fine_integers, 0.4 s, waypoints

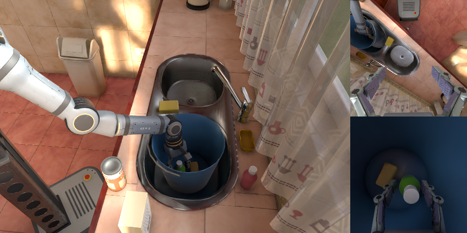R 476 -446 802, -2 -29 -96, -100 7 0, 62. L 608 -19 1423, 0 0 -100, 0 100 0, 106. Camera 146 -854 1708, 40 54 -74, 80 -60 0
47556,-44552,80151,19891,-21282,2892,6243,60792,-1944,142339,22,-31369,-73,10599

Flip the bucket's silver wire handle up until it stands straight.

47636,-44603,80832,19757,-21458,3033,6245,60782,-1939,142349,20,-31370,-72,10600
